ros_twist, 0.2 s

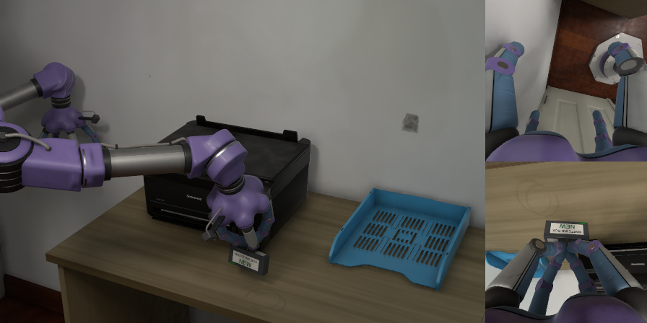R 560 -664 113, 38 18 -91, 29 91 30, 1, tips 0 -13 177, 13 2 178, 0 7 175, -9 -2 177. L 470 258 -11, 0 0 -100, 0 -100 0, 195, tips 0 110 179, 110 0 179, 0 -110 179, -110 0 179. Camera -202 -1816 919, 49 77 -41, 84 -54 -1

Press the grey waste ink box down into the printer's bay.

right_twist: {linear: {x: 0.013, y: 0.056, z: 0.184}, angular: {x: -0.04, y: 0.01, z: 0.05}}
right_gripper: {position: 0.000}
right_thumb: {thumb_x: 0.000, thumb_y: 0.000, thumb_z: 0.000}
right_index: {index_x: 0.000, index_y: 0.000, index_z: 0.000}
right_middle: {middle_x: 0.000, middle_y: 0.000, middle_z: 0.000}
right_ring: {ring_x: 0.000, ring_y: 0.000, ring_z: 0.000}
left_twist: {linear: {x: 0.000, y: 0.000, z: 0.000}, angular: {x: 0.00, y: 0.00, z: 0.00}}
left_gripper: {position: 0.195}
left_thumb: {thumb_x: 0.000, thumb_y: 0.000, thumb_z: 0.000}
left_index: {index_x: 0.000, index_y: 0.000, index_z: 0.000}
left_middle: {middle_x: 0.000, middle_y: 0.000, middle_z: 0.000}
left_ring: {ring_x: 0.000, ring_y: 0.000, ring_z: 0.000}
